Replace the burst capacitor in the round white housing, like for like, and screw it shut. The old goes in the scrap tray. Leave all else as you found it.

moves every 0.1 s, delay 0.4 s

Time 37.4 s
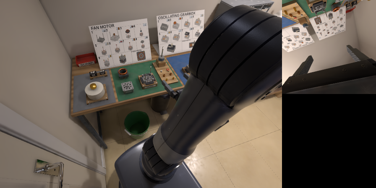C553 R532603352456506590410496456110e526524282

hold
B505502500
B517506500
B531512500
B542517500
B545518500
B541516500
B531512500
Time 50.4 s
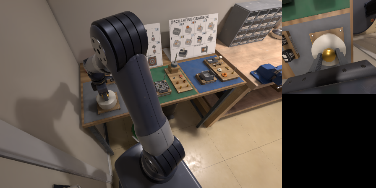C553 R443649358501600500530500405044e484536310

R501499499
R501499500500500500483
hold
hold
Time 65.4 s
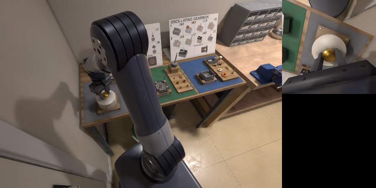C553 R443648358500600500443500418037e484535309

R500499499500454500500
R500498499499446500500
R500498499499446500500
R500498499499444500500
R500498499499445500500
R500497499499445500500
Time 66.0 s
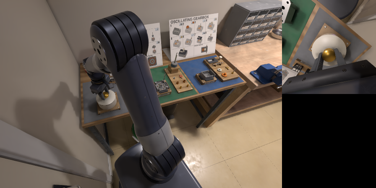C553 R443648358501600500474500404037e484535309

R500497499498446500500
R500497499498445500500
R500497499499445499500
R500496499499445499500
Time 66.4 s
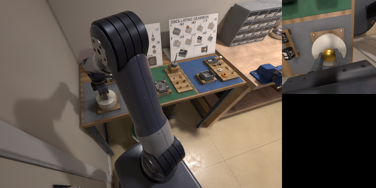C553 R443648358500600501553501415037e484535309

R500496499499445499500
R500496499499445499500
R500496499499445499500
R500495499499445499500
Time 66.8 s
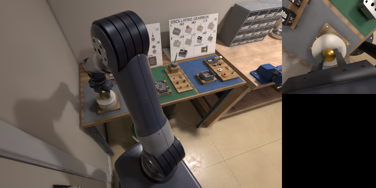C553 R443648358499600501598501480037e484535309

R500494499500446499500
R500494499500445500500
R500494499500449500500
R501498500500468500500
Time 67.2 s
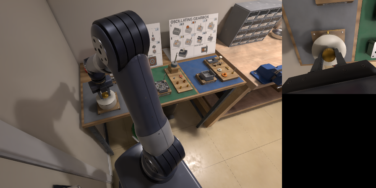C553 R443648358499600500581501558037e485535309

R501499500500489500500
hold
R501499500500500500500
R501497500
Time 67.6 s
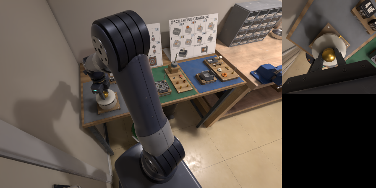C553 R442647358500600500515500599037e485535309

R501489500
R504482502500501500500
R515484511500505500500
R526490522500510500500
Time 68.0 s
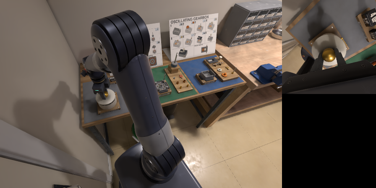C553 R442647358500600500505500600037e485535309

R534495530500513500500
R539498533500514500500
R540499534500515500500
R540499535501515500500
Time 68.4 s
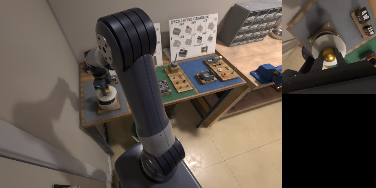C553 R447641362500600500510500600037e488533307

R540500534501515499500
R541500535500515499500
R541499535500515500500
R539499534500515500500
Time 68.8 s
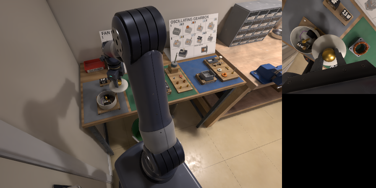C553 R463640376499600500531501595037e494534313

R540499535501515500500
R539500534501514499500
R540499534501515499500
R539501533500515500500
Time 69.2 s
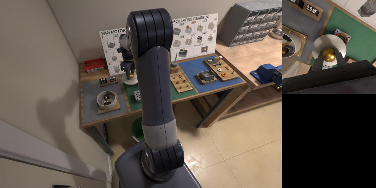C553 R480640392499600500552501585037e499538322

R533510528500516500500
R526520522501518500500
R514529512501518499500
R506534504501517499500
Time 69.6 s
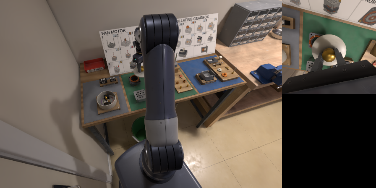C553 R497640407500600500570500571037e506543331

R501530500500514500500
R500522499500511500500
R500515499500506500500
R500511498
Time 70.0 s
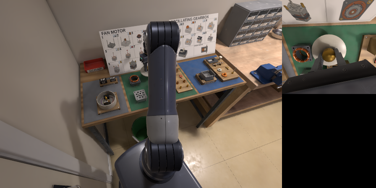C553 R507651416500600500586500550037e510552341

R500510498
R500509499501500500513
hold
hold
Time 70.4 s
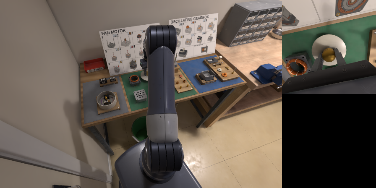C553 R507660416500600500592500538037e510556345

hold
hold
R500500499
hold
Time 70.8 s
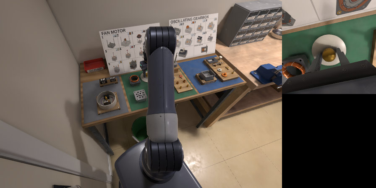C553 R507663416500600500592500538050e510558346

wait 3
R501489499
R501478499
R500470499
R499468498
R493469494502501501500
R485472487504501502500
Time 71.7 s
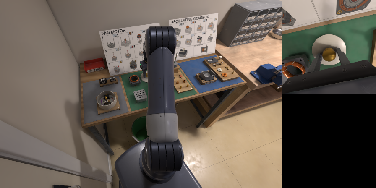C553 R507663416500600500592500538050e510557345

R475482476506501502500
R467491468508501503500
R463495465510501504500
R463496466510501504500
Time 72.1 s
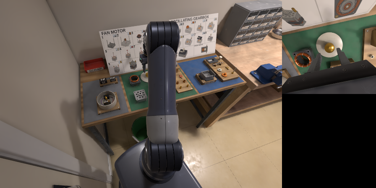C553 R506649415500600502593500538050e510551339

R462495465510501504500
R463495465509502504500
R463497463
R464498463500501501500
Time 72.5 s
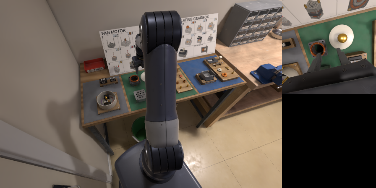C553 R493644403495599514593499536050e506539326

R465500463496501499500
R465501462492501497500
R465501461490502497500
R465501461489502497500
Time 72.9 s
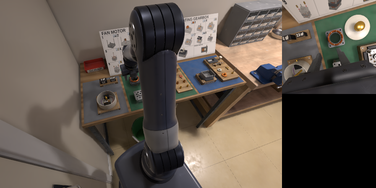C553 R476642387491596526594499534050e501532311

R466501461489501497500
R467502463490501498500
R475501472492501498500
R483500481494501499500
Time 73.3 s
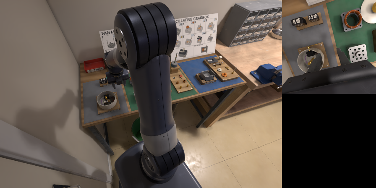C553 R460643370495598517595499532050e496530305

R491500489
R498500496499500500500
hold
hold
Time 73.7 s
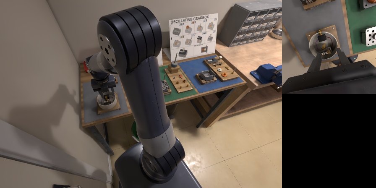C553 R447643355500600503595499530050e489531304

R500509501
R500519501500500500497
R501522500
R501520499
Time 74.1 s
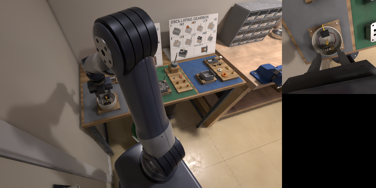C553 R444644352500600500596500530050e488532304

R501517500
R501515500
R501508500
R501502499
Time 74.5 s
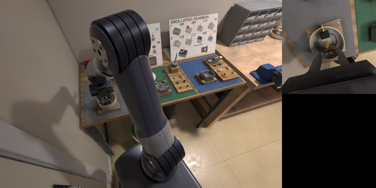C553 R444651353500600500596500530047e485534307

hold
R501499500500500500482
hold
hold
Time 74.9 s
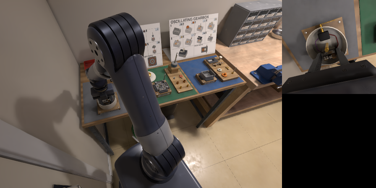C553 R444657353500600500596500530047e482536310

hold
hold
hold
hold
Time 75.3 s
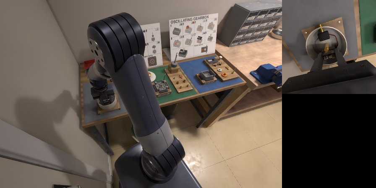C553 R444657353501600500596499530038e482536310

hold
R500495500
R500490500
R500486500
R501485500500500501500
R501481499
R500475502
R495476513503500502500
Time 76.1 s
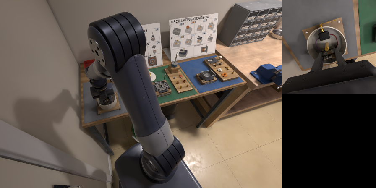C553 R444655352501600500596499530037e483536309

R489483527507500505500
R483490539511500507500
R479495547513500508500
R477498550513500508500
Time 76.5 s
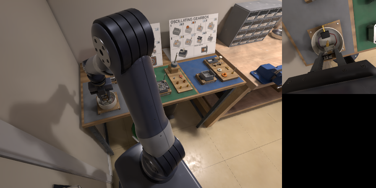C553 R444645354499600501596500530037e486533306

R478500550511500508500
R479502549509500506500
R479504549507500504500
R479506548505500503500
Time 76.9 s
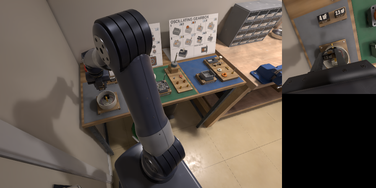C553 R435641371489598517595505530037e486534308

R480508547504500503500
R480508547504500503500
R479508547505500503500
R479508547505500503500
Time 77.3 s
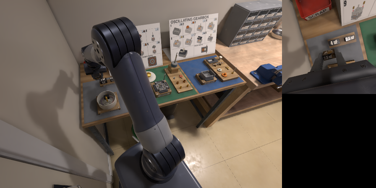C553 R426643393482594528595509531037e480541318

R480508547504500503500
R481508546504500503500
R482508542504500503500
R485505533504500502500
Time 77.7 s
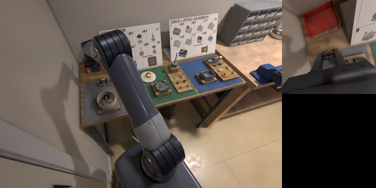C553 R416646414479592533594511531037e474554331

R490503524503500502500
R495501512
R499500503
hold
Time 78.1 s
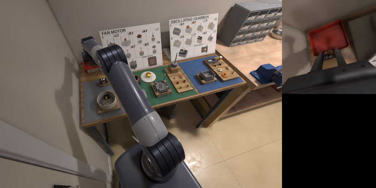C553 R408650432475589537594513532037e468573342

hold
R501508501
R501516503
R500520504
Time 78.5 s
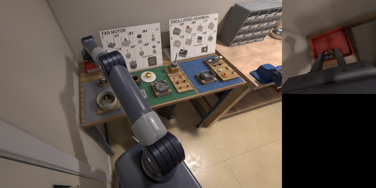C553 R405650437474588539594513532037e467582345

R500518503
R501516501
R501511500500500500513
R501506499
